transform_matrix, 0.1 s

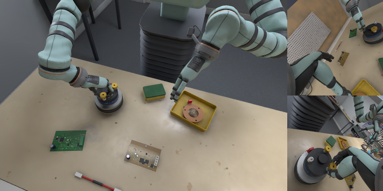R 573 -142 867, 0 0 -100, -45 89 0, 19, tips 12 23 104, 18 54 105, 3 55 105. L 515 132 953, 1 0 -100, -93 35 -1, 81, tips 13 16 100, 18 -95 101, 3 -95 102. Base. Camera 851 103 1353, -54 -17 -82, -32 95 2
right matrix: -0.894 -0.447 -0.001 0.573 -0.447 0.894 -0.002 -0.142 0.002 -0.001 -1.000 0.867; gripper: 0.019; thumb: 0.012 0.023 0.104; index: 0.018 0.054 0.105; middle: 0.003 0.055 0.105
left matrix: -0.355 -0.935 0.011 0.515 -0.935 0.355 -0.003 0.132 -0.001 -0.011 -1.000 0.953; gripper: 0.081; thumb: 0.013 0.016 0.100; index: 0.018 -0.095 0.101; middle: 0.003 -0.095 0.102
base: 0.000 0.000 0.000

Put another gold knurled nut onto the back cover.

right matrix: -0.894 -0.448 -0.001 0.573 -0.448 0.894 -0.003 -0.142 0.002 -0.002 -1.000 0.865; gripper: 0.004; thumb: 0.013 0.033 0.102; index: 0.017 0.048 0.104; middle: 0.004 0.050 0.103
left matrix: -0.355 -0.935 0.010 0.515 -0.935 0.355 -0.002 0.132 -0.002 -0.010 -1.000 0.953; gripper: 0.080; index: 0.018 -0.096 0.100
